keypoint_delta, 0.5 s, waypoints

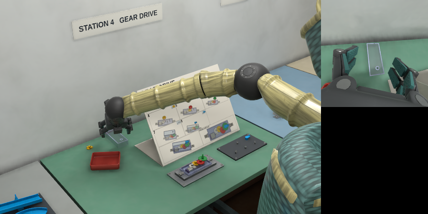R -207 826 1413, -15 74 65, 97 0 23, 90. Camera 900, -1 46 89, 100 3 0

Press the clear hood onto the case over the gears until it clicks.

R503512521499499500499499501
